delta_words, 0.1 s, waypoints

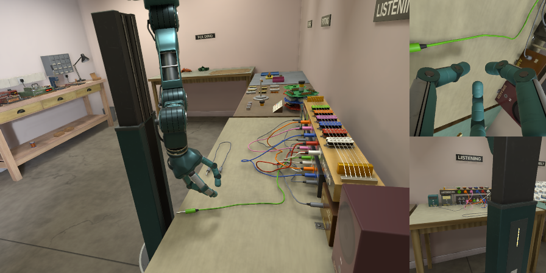R -19 409 589, 57 82 -2, 76 -54 -37, 28, tips 0 -22 153, 19 11 152, -19 11 152. Base. Camera 505, -4 38 92, 100 10 0

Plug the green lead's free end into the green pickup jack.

R left 10 down 5 near 8 tipaway 6 cw 3 tipleft 2 open 1t500500500i500500500m500500500 B500500500
